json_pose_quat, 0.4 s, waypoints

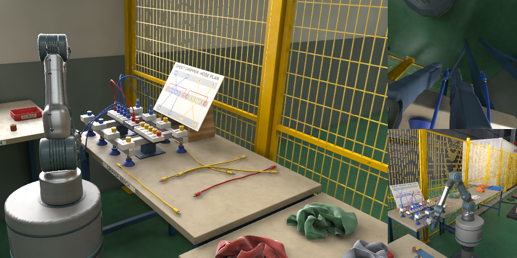R 178 417 797, 29 10 -95, -29 96 2, 24. Base. Camera -146 -1365 1599, 44 83 -34, 89 -46 4
{"arm": {"position": [0.178, 0.417, 0.797], "rotation": [0.152, -0.143, 0.978, 0.031], "gripper": 0.024}, "base": [0.000, 0.000, 0.000]}

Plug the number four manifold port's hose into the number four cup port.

{"arm": {"position": [0.193, 0.419, 0.780], "rotation": [0.165, -0.141, 0.975, 0.041]}}
